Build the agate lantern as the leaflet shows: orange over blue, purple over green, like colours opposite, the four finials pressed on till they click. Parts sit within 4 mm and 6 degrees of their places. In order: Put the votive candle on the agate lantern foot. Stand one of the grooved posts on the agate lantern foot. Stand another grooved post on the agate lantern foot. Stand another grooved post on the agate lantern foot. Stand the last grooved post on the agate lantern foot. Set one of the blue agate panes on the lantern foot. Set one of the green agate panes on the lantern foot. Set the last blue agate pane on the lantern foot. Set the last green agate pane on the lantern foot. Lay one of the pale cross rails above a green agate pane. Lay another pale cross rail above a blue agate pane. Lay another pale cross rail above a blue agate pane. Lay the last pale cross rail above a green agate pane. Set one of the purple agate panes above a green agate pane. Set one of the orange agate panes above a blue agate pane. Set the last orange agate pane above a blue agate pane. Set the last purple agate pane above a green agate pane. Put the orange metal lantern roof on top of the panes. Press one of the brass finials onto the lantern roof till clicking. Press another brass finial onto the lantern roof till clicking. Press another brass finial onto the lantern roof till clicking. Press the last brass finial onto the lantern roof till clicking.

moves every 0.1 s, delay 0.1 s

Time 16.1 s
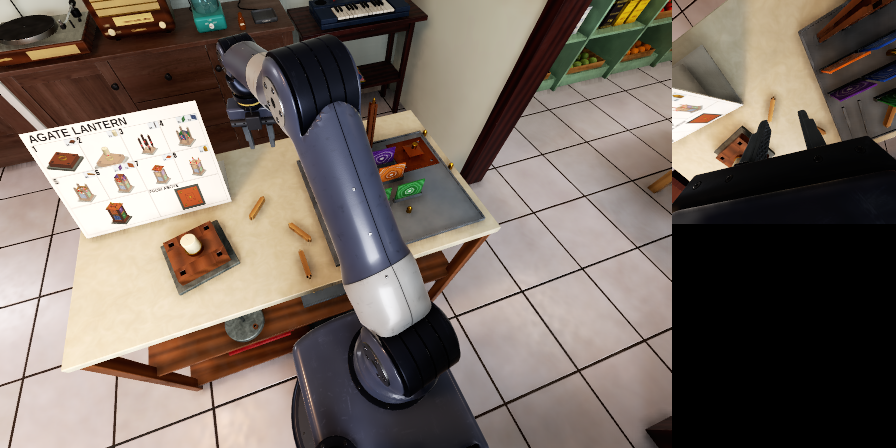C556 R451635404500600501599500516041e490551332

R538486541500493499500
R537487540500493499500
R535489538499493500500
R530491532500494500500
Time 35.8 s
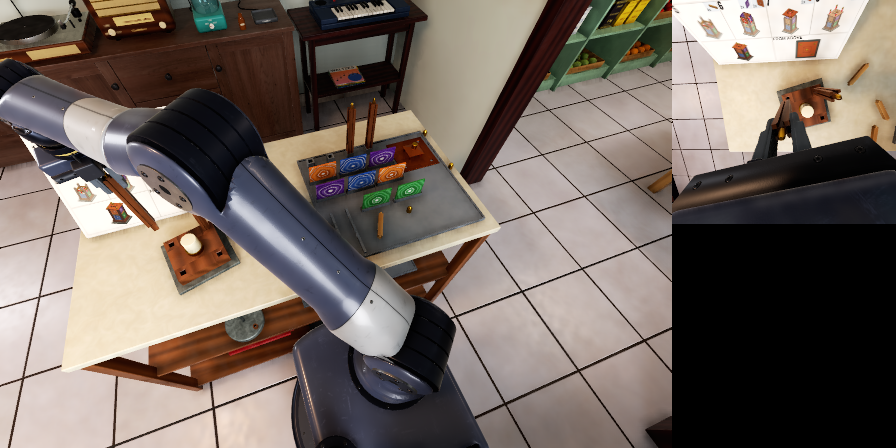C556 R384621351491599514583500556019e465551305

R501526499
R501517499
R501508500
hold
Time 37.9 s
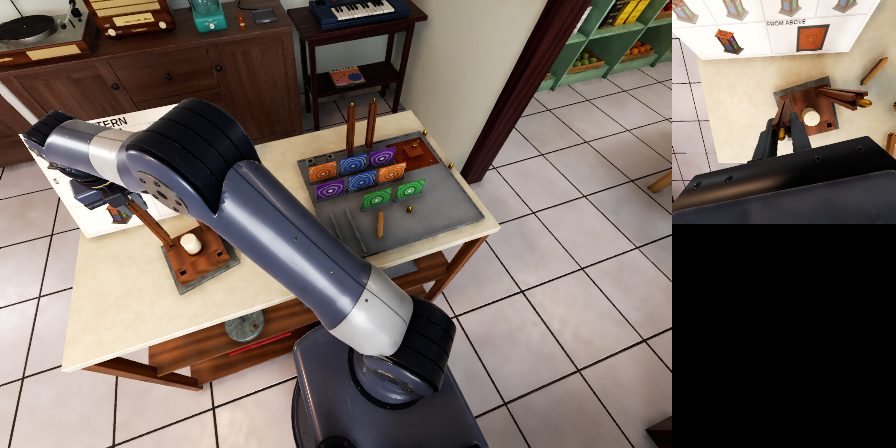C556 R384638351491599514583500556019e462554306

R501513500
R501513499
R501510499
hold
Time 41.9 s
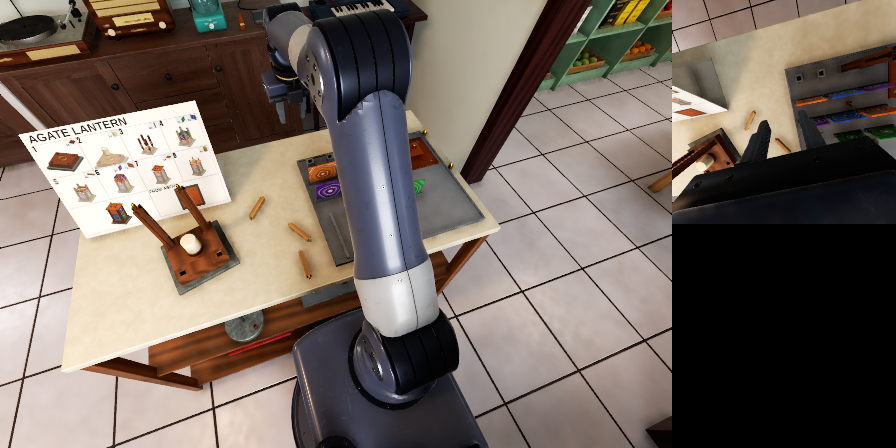C556 R471624416493598516592500540041e504543330

R544501531500503499500
R543501531500503499500
R543502530501503500500
R543504530
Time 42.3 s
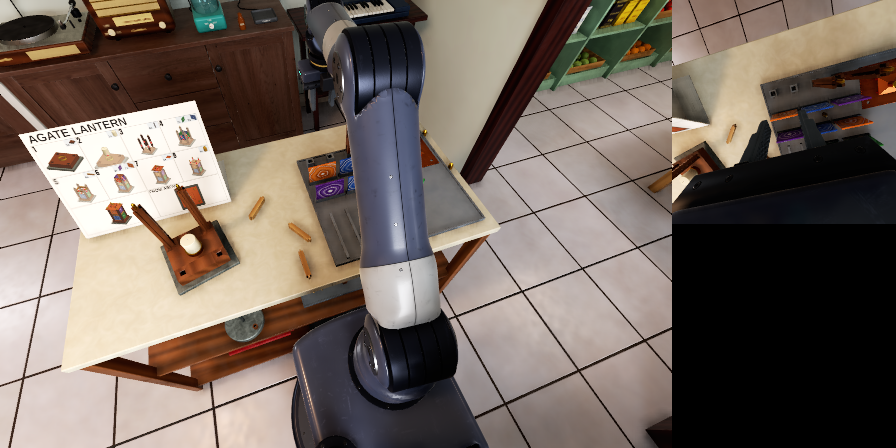C556 R489625430494599515593500537041e510550340

R536503525501502500500
R530504521
R520504513500501500500
R512504507
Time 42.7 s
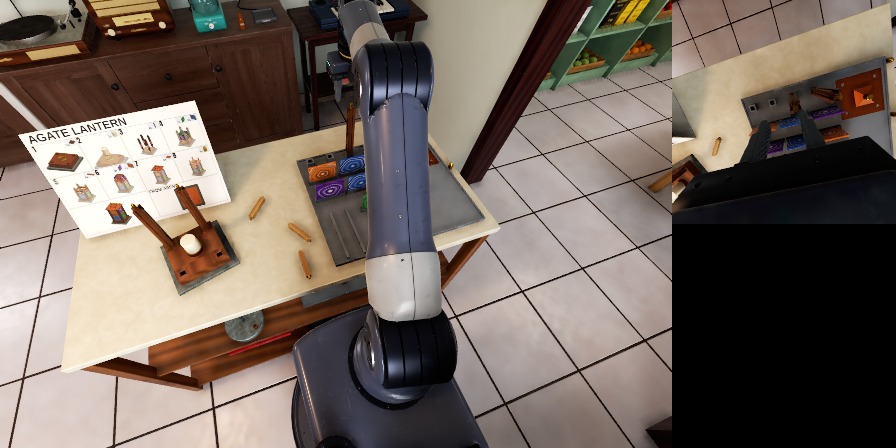C556 R505627441494598516594500534041e517559348

R504501503
hold
hold
R501500499
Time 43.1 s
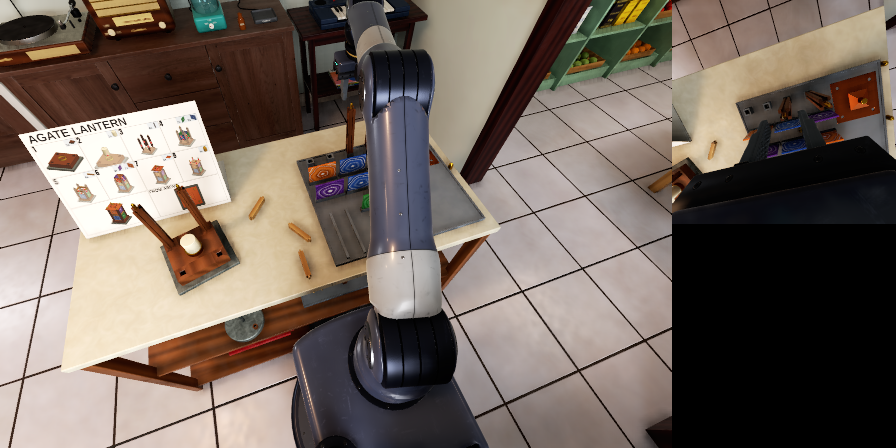C556 R508628444494599516594500534041e518562350

hold
hold
R500500498
R499500498
hold
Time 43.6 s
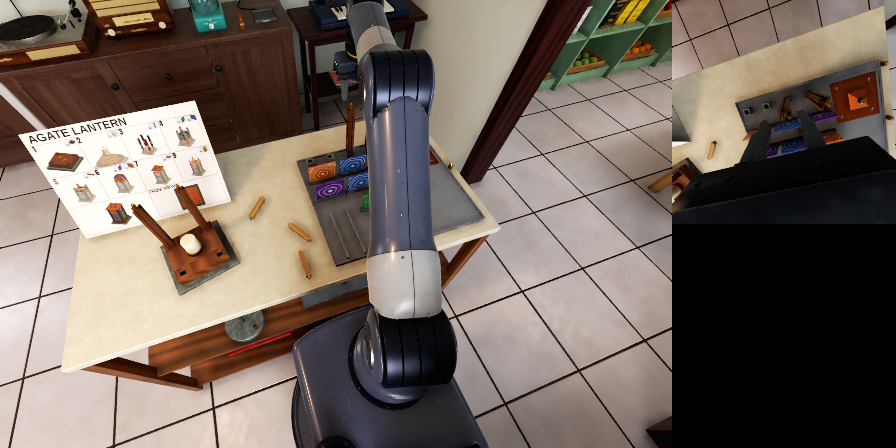C556 R508628444494599516594500534041e518562350

hold
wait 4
R501506500
R501514500
R501520499500500499500
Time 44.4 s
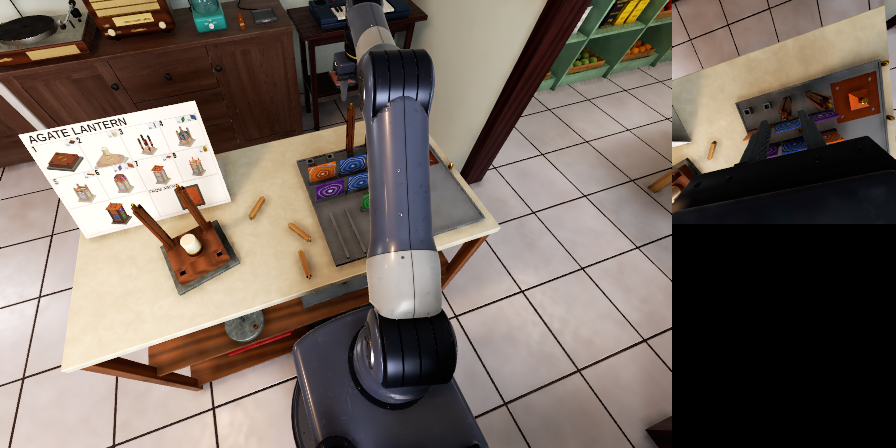C556 R508629444494599516594500534041e518562350

R500522498
R500523499
R500522499
R500518499
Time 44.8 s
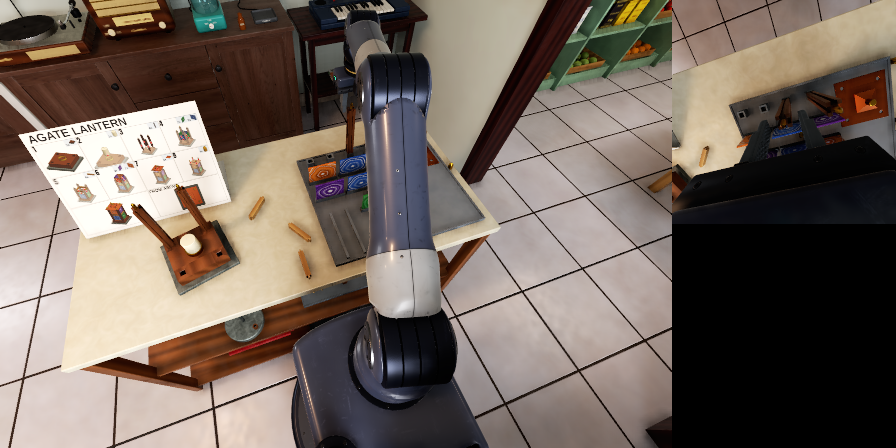C556 R508639444495599516594499534041e518564352

R500513499
R500507499
R501503499
hold
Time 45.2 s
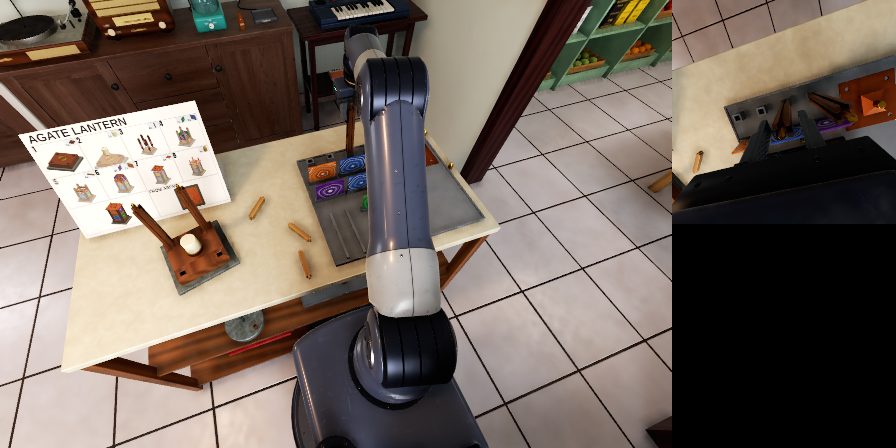C556 R508645444495599516594499534041e518566352

hold
R500499499500500500460
R500500499500500500460
R500500499500500500463
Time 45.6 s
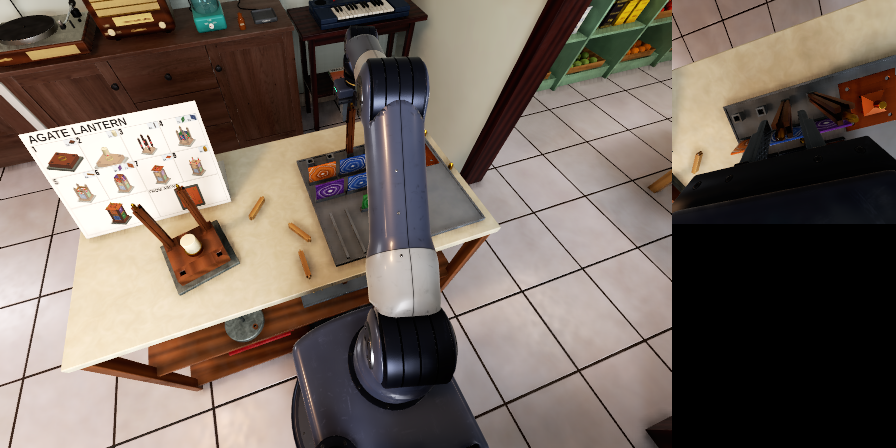C556 R508645444495599516594499534036e518566353

hold
hold
hold
R501498499
R500493499
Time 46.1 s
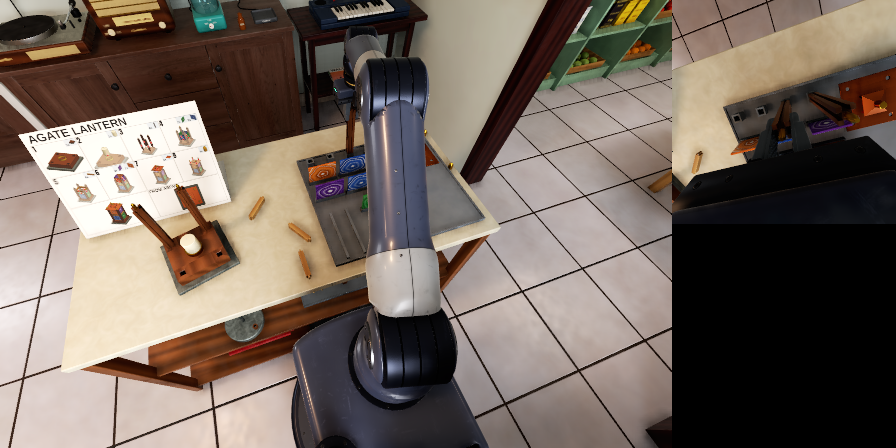C556 R508646444495599516594500534019e518566353

R500487499
R500480499
R501477499
R501481499
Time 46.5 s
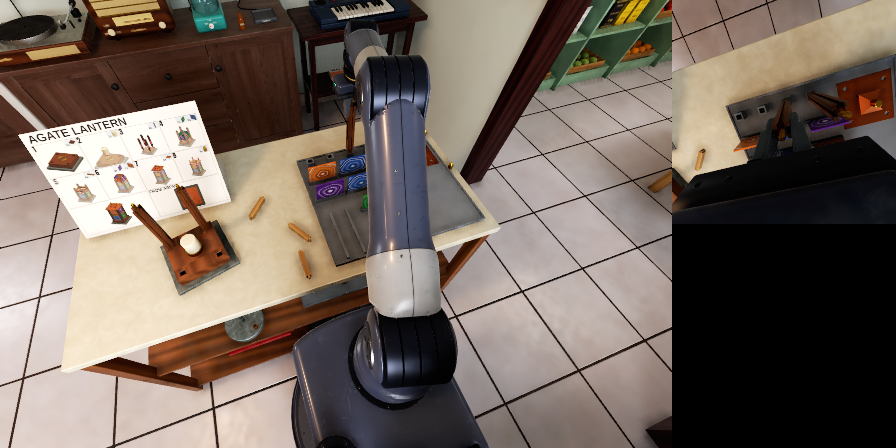C556 R508641444495599516594499534019e518564352

R500489499
R500494499
hold
hold
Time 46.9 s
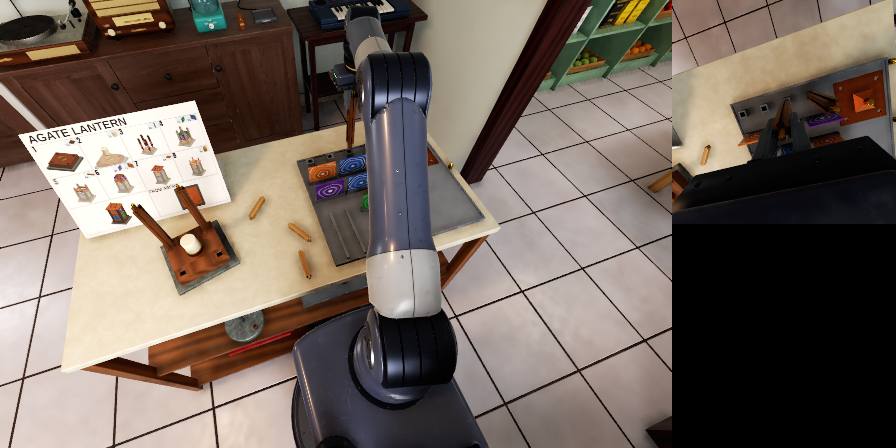C556 R508636444495599516594499534019e518563351

hold
R499492498
R495483494
R485475483500499500500
R475475471500498500500
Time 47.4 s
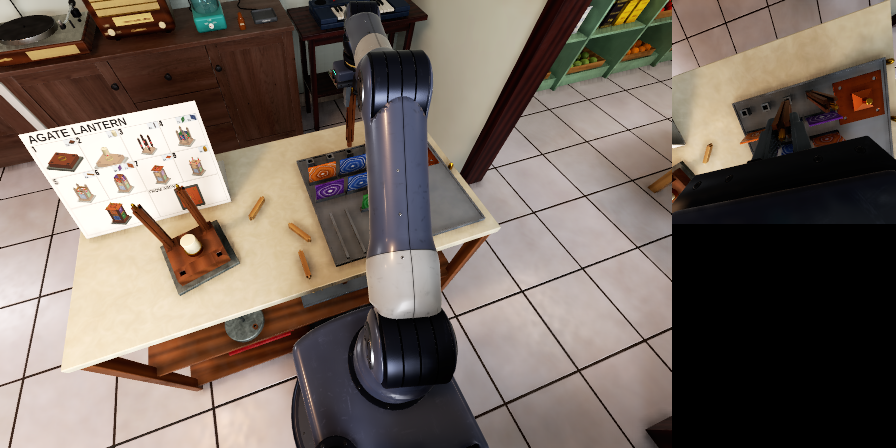C556 R507632443495599516594499534019e517561350

R468477463500497500500
R466484460500497501500
R464489459500497501500
R464491459499497500500
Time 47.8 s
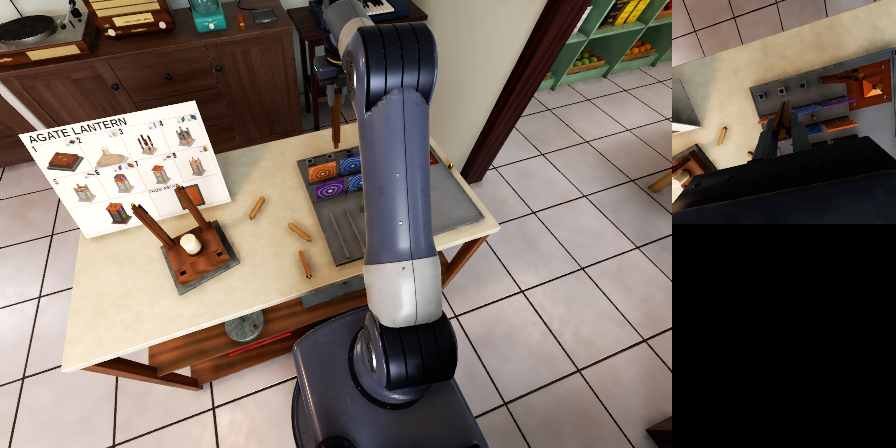C556 R494623429494598516593499537019e513548338

R464493459499497500500
R464495459500497500500
R464497458500497500500
R464498458499497501500
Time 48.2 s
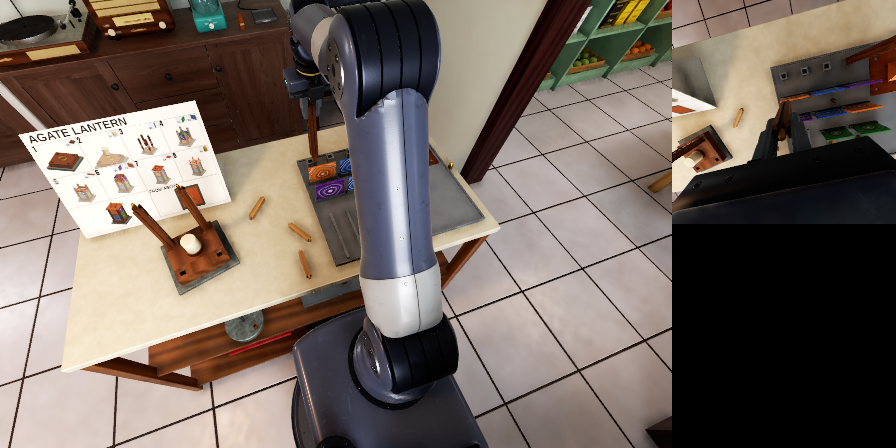C556 R479621411494598516591499541019e508538325

R464498459499497501500
R464498459500497500500
R464499459500497500500
R464499458500497501500
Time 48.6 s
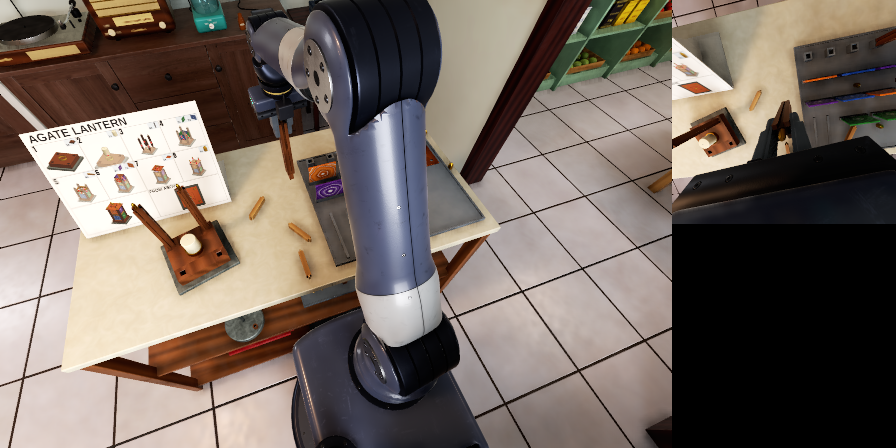C556 R463620393493599516589499545019e504533314

R464500458499497501500
R463501458499497500500
R464502459500497500500
R464503459500497501500
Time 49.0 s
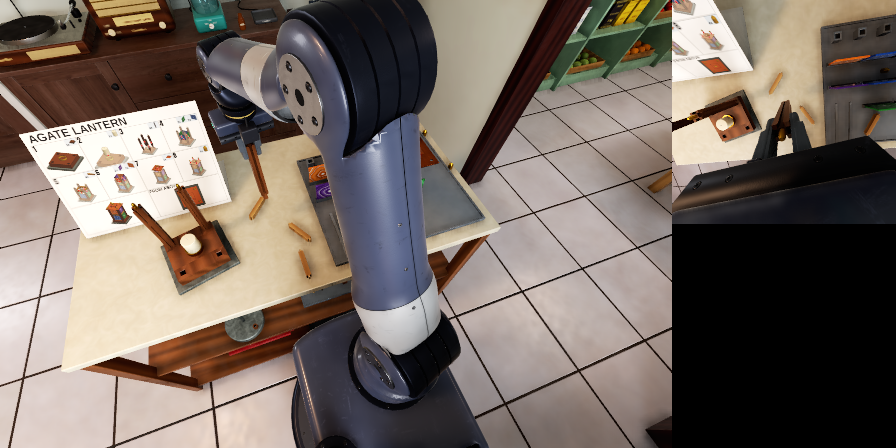C556 R447620376492599515587499549019e500530305

R464504459499497501500
R464506460499497500500
R465511460500497500500
R467515462500497501500
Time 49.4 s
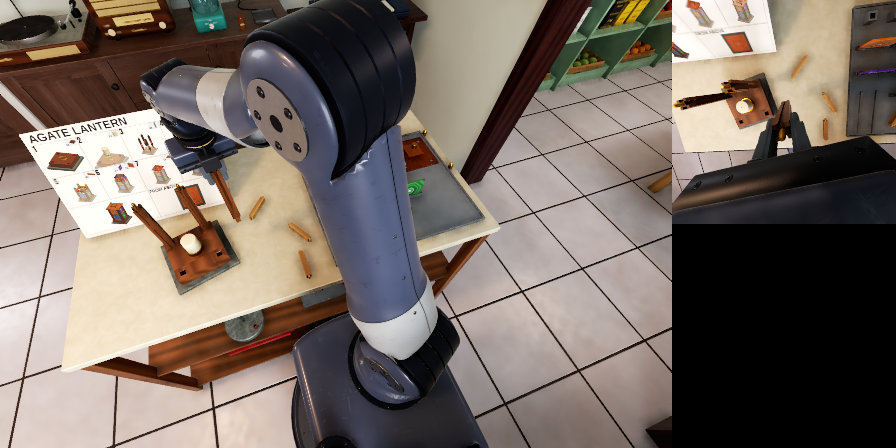C556 R431623358492599515585499553019e495530300

R474520470500497501500
R483522480
R492519489
R498513496
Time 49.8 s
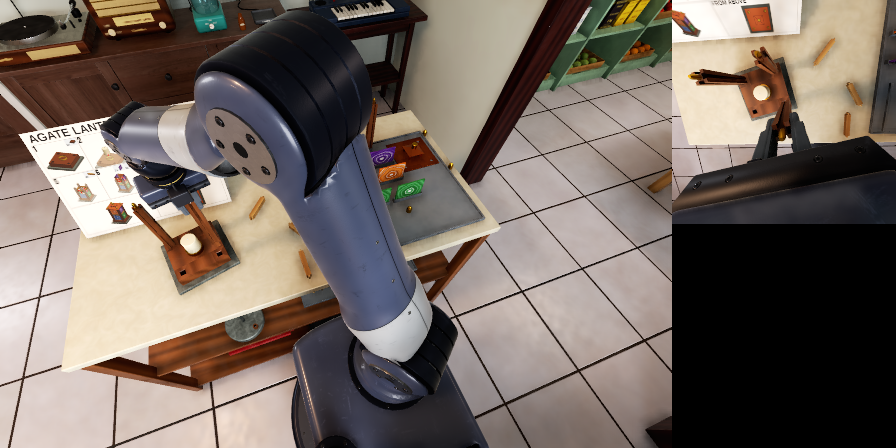C556 R420631345491598515583499556019e489532297

R501506500
hold
hold
hold
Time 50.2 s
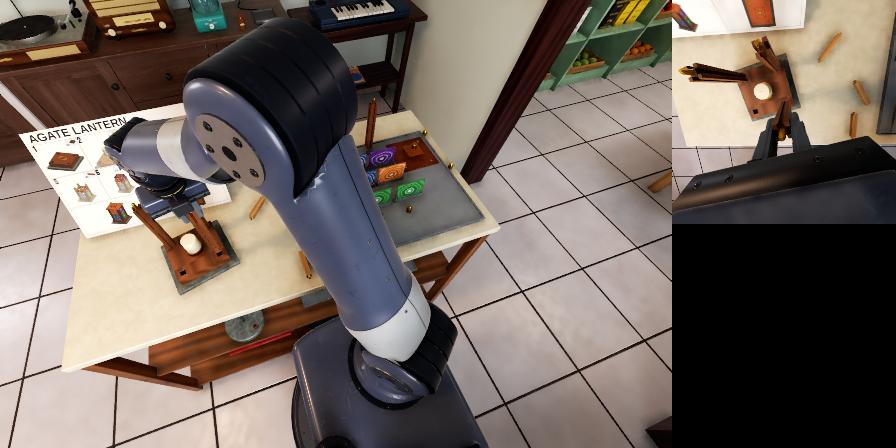C556 R419635344490598515583500556019e487533298

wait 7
R502504500500499500500
R503510500
R503511500
R502508500
R500510500499500500500
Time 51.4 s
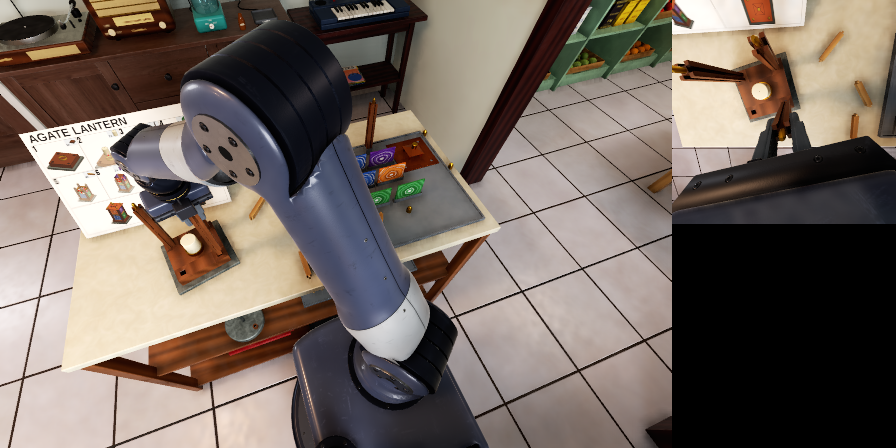C556 R419638344490598514583500556019e486534299

R500513501499500499500
R500513501
R501509500
R501505499
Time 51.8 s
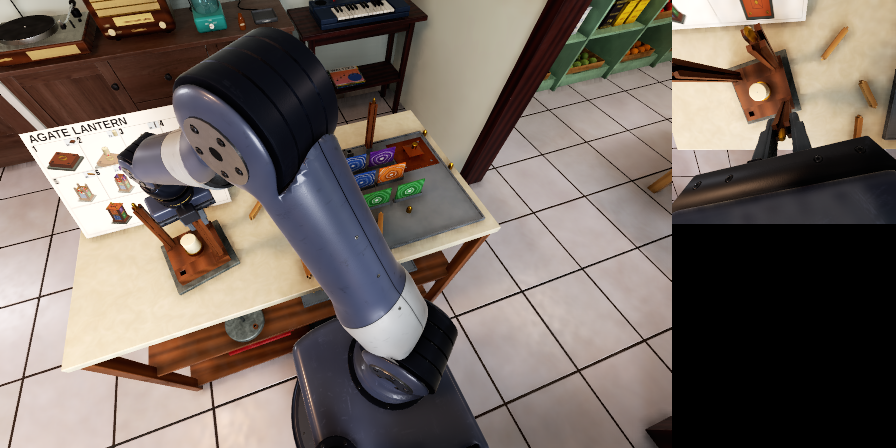C556 R419643344491599513583500556019e483536301

hold
R501500500
hold
R501500500500500500515
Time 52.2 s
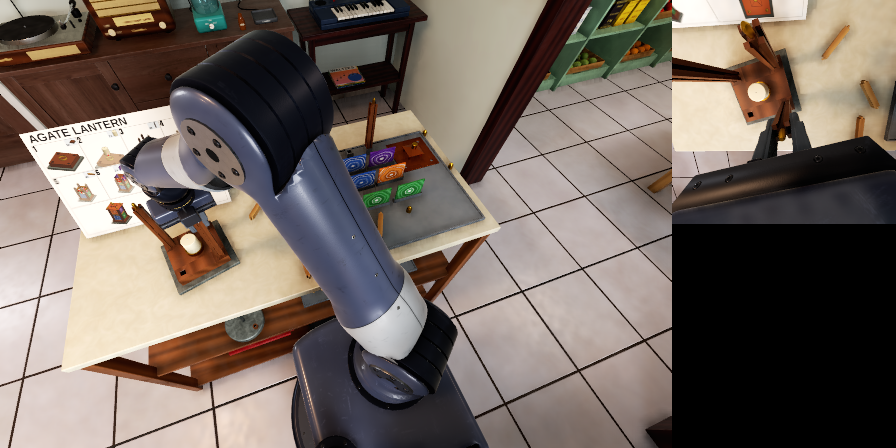C556 R419645344491599514583499556019e482536301

hold
hold
hold
R502498500
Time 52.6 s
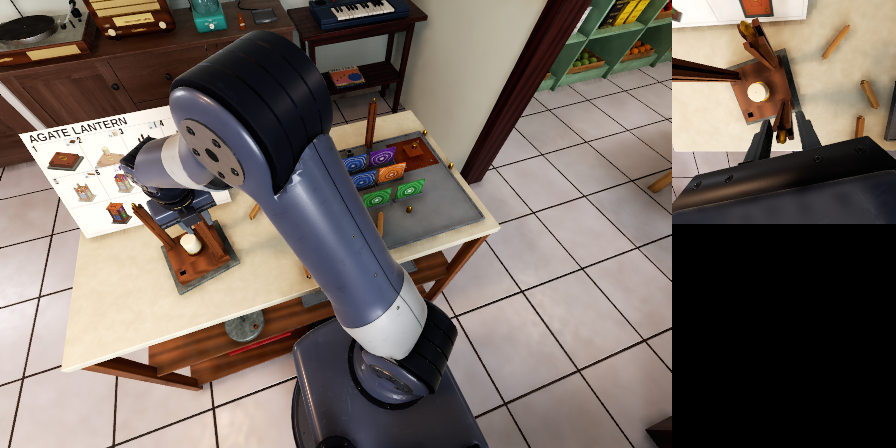C556 R419645344491599514583499556034e482536301

R502494500
R501488500
R501480500
R501473499
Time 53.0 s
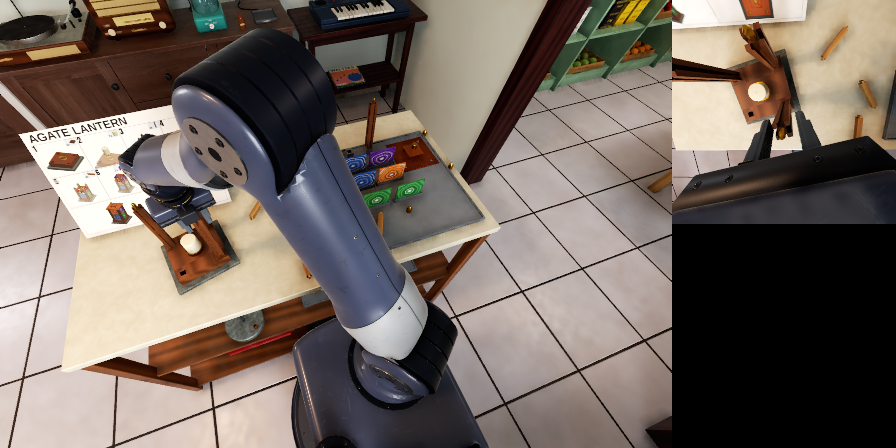C556 R419642345491599514583499556034e483536300

R501472499
R502473501
R510475509
R520478518500501500500
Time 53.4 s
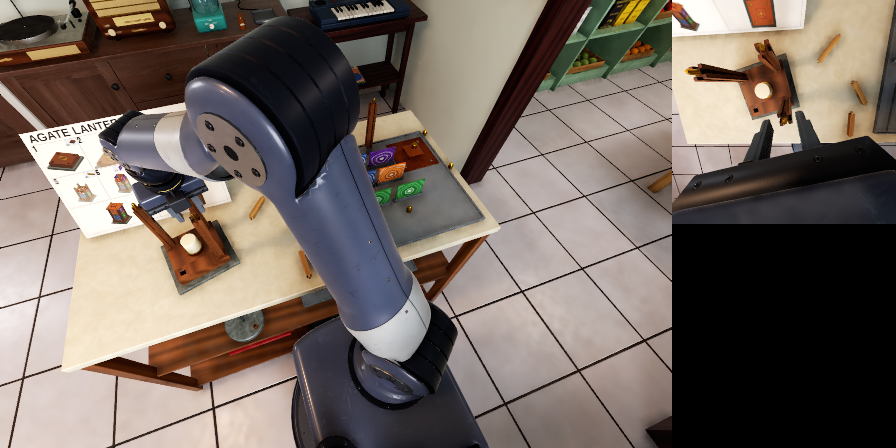C556 R419631345491599514582499557034e488533298

R530484528500502500500
R537489535500503500507
R540493539500503500500
R541495539500503500500
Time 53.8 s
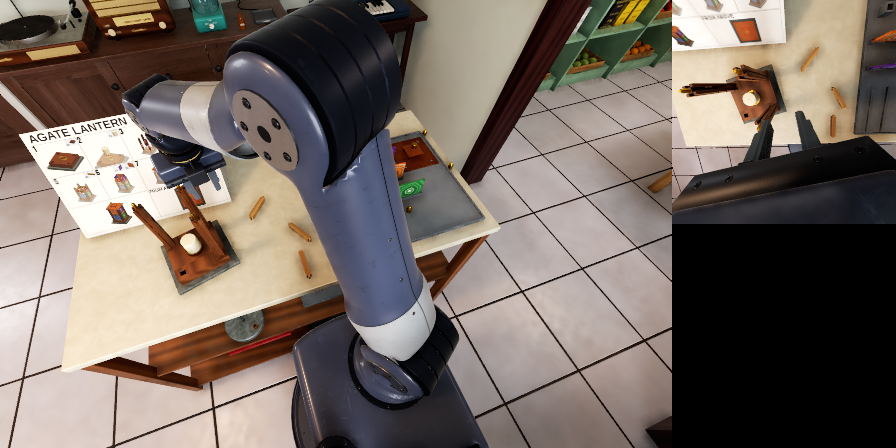C556 R430624356491599514584500554034e495530299

R541497539501503500500
R541498539501503500500
R540499538500503500500
R541499539500503499500
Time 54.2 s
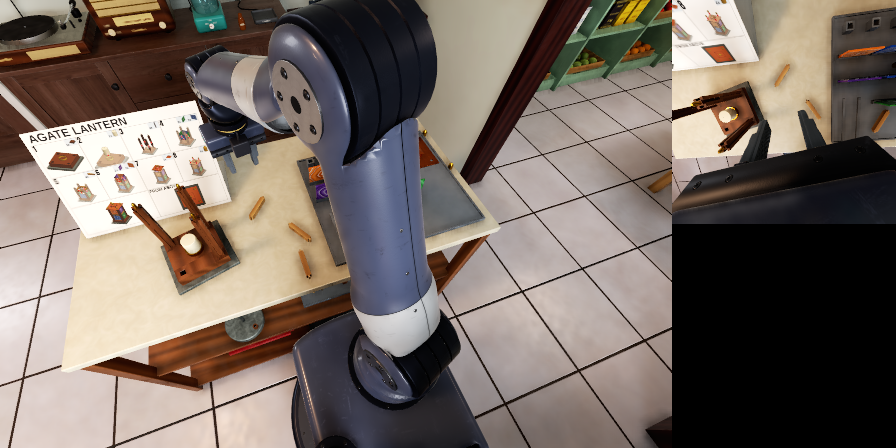C556 R447623373492599514586500551041e501530304

R541500539501503499500
R540501538501503500500
R541501539501503500500
R541501539500503500500
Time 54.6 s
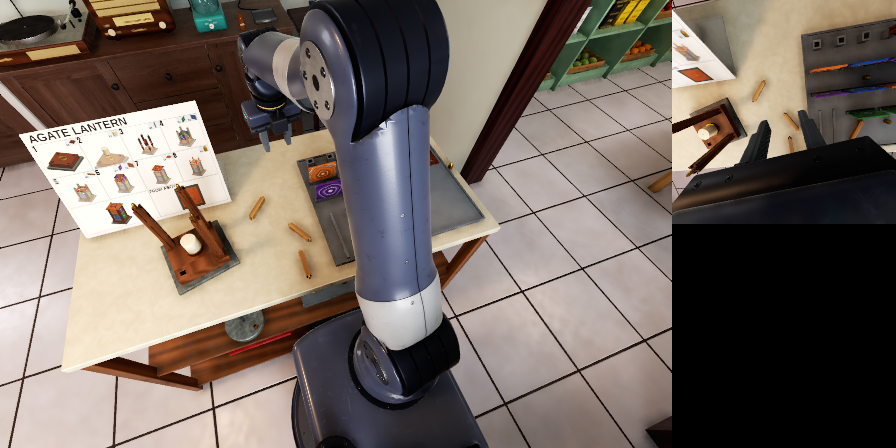C556 R464623390492599515588500547041e505532312

R540500538500503500500
R541501538501503500500
R540501538501503500500
R540501539501503499500
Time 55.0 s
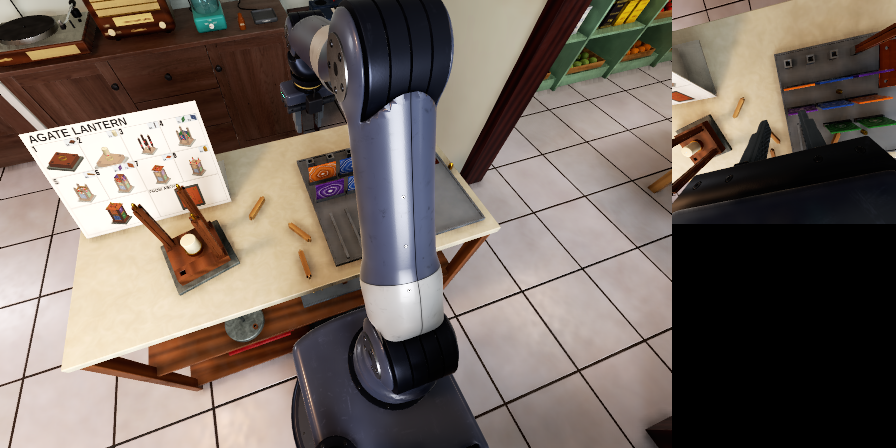C556 R481623407492599515590500543041e509536322

R540502538501502499500
R541502538501503500500
R540502538500503500500
R540502538500503500500
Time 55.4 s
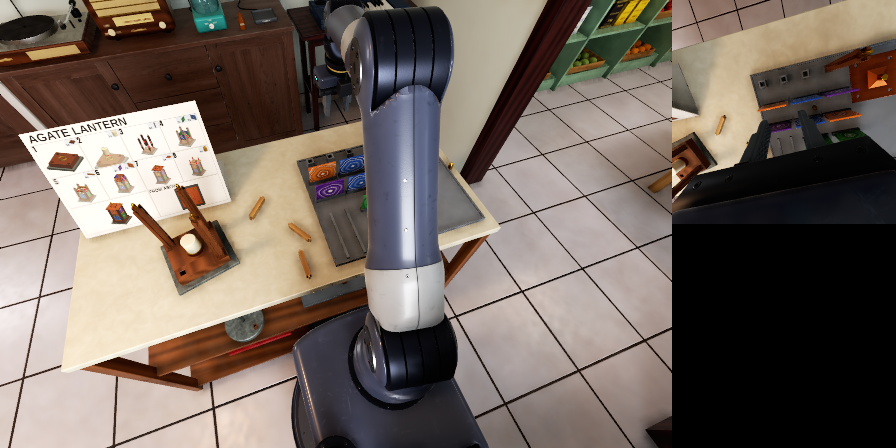C556 R498624424493599516592500539041e515544334

R540503538501503500500
R539503537501503500500
R534503532
R528504526501502500500
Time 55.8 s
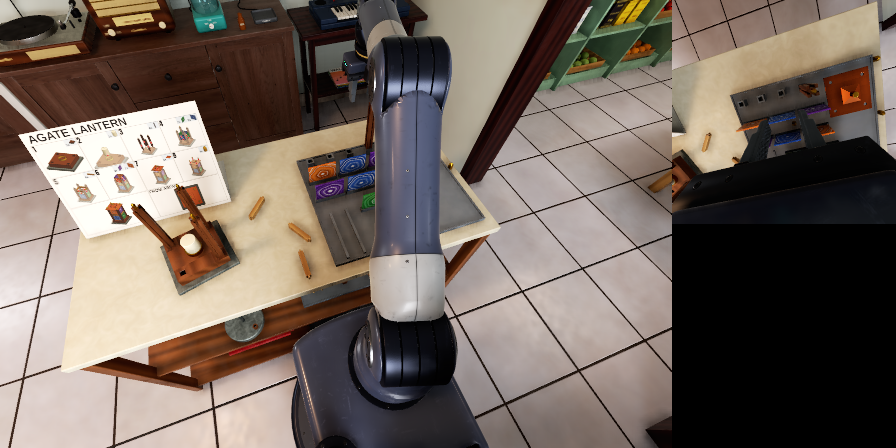C556 R515626441494599516594500535041e522558348

R519504517
R511504510
R505502504
hold
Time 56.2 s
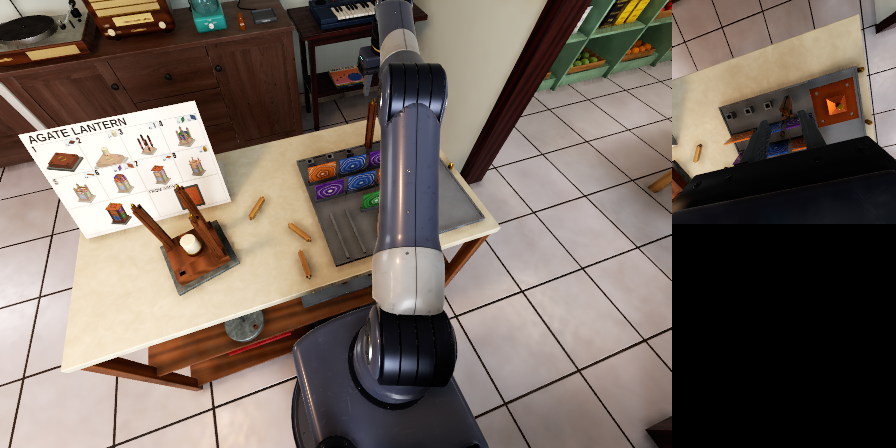C556 R524628449494598516594500534041e526569355

hold
hold
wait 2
R499499498
R498499498
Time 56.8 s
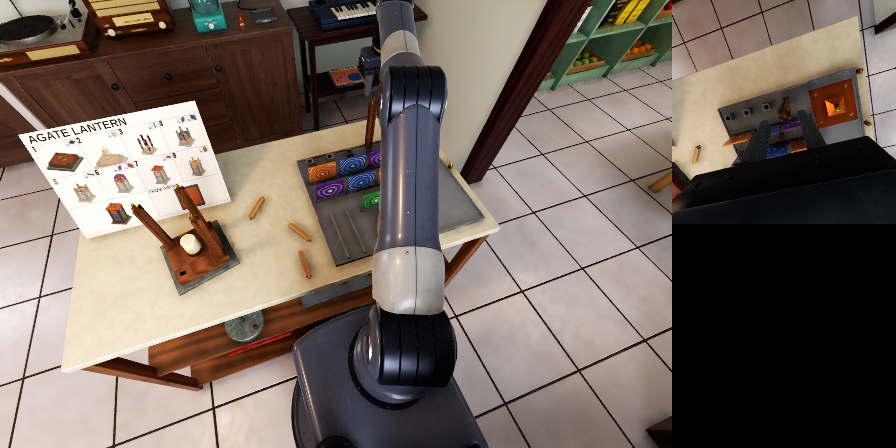C556 R524628450494598516594500534041e526570355

hold
hold
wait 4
R501506499499500500500
R501514499
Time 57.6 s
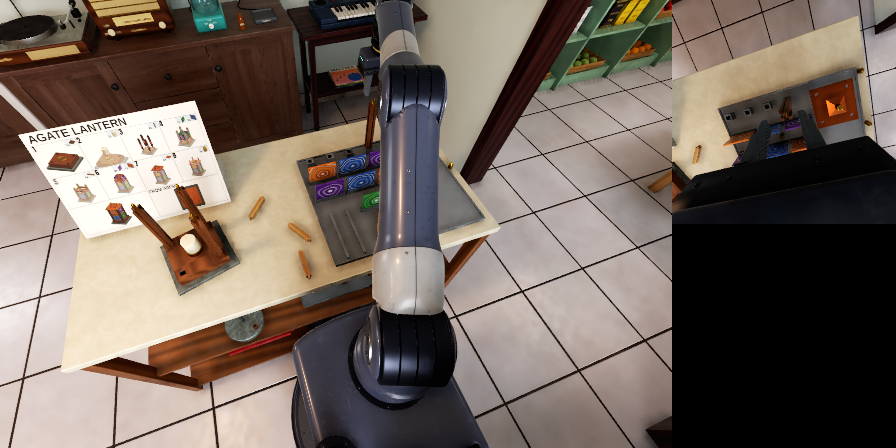C556 R524628450494598516594500534041e526570355

R501520499
R500521499
R500523499
R500522499
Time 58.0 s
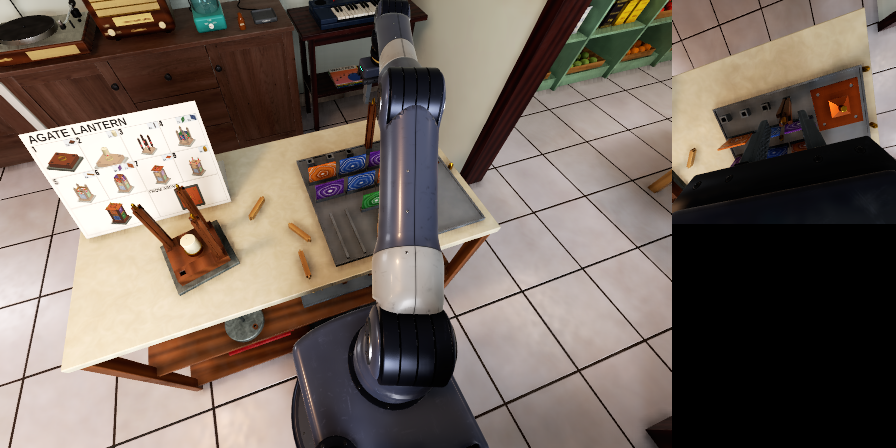C556 R524636450494599515594500534041e526571356

R500518499
R500513499
R500507499
R500503499
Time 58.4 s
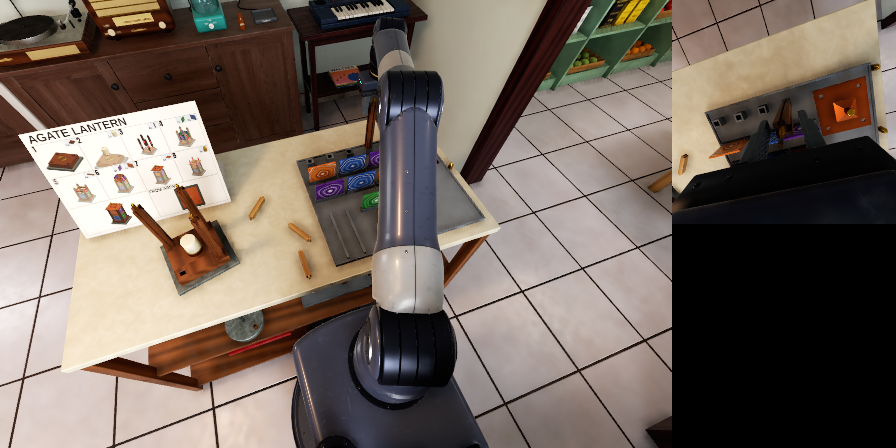C556 R524644450494599515594500534041e526573357

hold
hold
R501499499500500500460
R501499499500500500460
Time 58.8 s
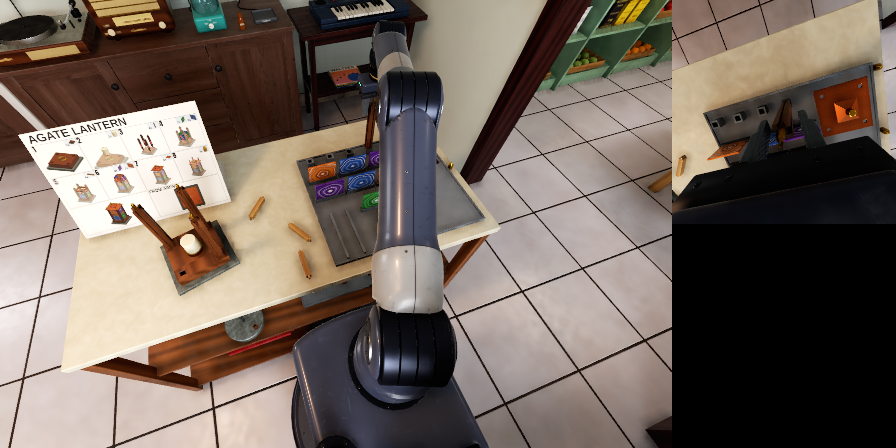C556 R524645450494599516594500534041e526573357

R500499499500500500464
hold
hold
hold
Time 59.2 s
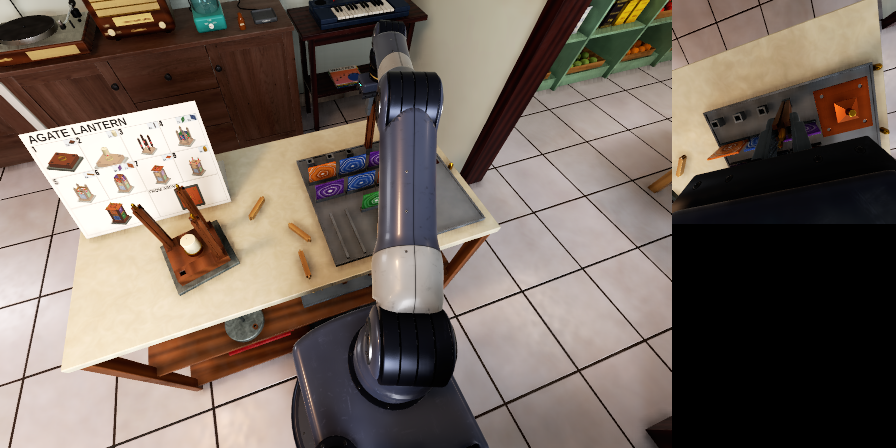C556 R524645450494599515594500534019e526573357

hold
R500493499
R500487498
R500481498
R500478499
